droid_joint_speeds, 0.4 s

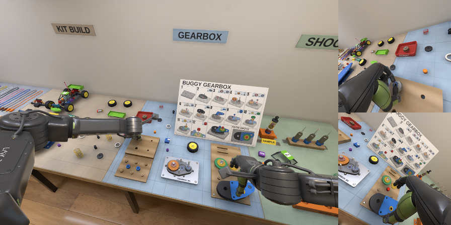R joints 89 52 -112 136 35 -76 96, 389 -164 118, 0 0 -100, 100 1 0, 84, tips 15 -3 125, 24 96 125, 6 97 125, -10 40 66, -21 39 60. L joints 77 44 -106 92 -142 70 -66, 559 279 35, 9 -7 -99, -71 -70 -1, 5, tips 18 -32 106, 18 -60 108, 7 -45 63, -10 -43 56, -22 -42 50. Torso joints 449. Base. Camera 104 17 627, 74 16 -65, 21 -98 0

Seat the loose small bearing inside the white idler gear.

[0.00, 0.00, 0.00, 0.00, 0.00, 0.00, 0.00, 0.12, 0.000, 0.000, 0.000, 0.000, 0.000, 0.000, 0.000, 0.000, 0.000, 0.000, 0.000, 0.000, 0.000, 0.000, 0.000, -0.01, 0.00, 0.00, -0.02, 0.01, -0.02, -0.01, 1.00, 0.000, 0.000, 0.000, 0.000, 0.000, 0.000, 0.000, 0.000, 0.000, 0.000, 0.000, 0.000, 0.000, 0.000, 0.000, 0.000, 0.000, 0.000, 0.000]
